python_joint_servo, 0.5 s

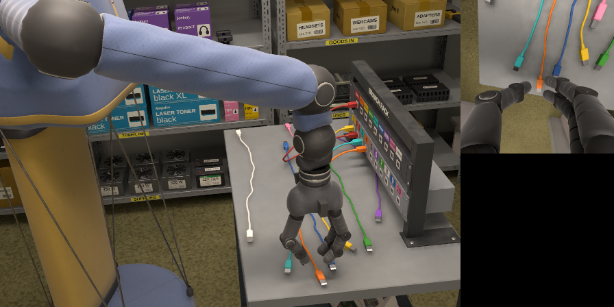R joints 106 52 -126 96 -67 6 104, 779 -458 63, 1 -2 -100, 88 47 0, 22, tips 0 -23 176, 15 22 178, -15 22 178. Torso joints 778. Base. Camera 882 -1335 802, -26 83 -49, 96 25 -7
arm.servo_j([1.859, 0.899, -2.194, 1.670, -1.168, 0.106, 1.820])
arm.gripper.move(0.022)
arm.move_thumb(0.000, -0.023, 0.176)
arm.move_index(0.015, 0.022, 0.178)
arm.move_middle(-0.015, 0.022, 0.178)
torso.move(0.778)
base.move(0.000, 0.000, 0.000)

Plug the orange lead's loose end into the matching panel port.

arm.servo_j([1.836, 0.897, -2.189, 1.660, -1.157, 0.095, 1.843])
arm.move_thumb(0.000, -0.023, 0.177)
arm.move_middle(-0.015, 0.023, 0.178)
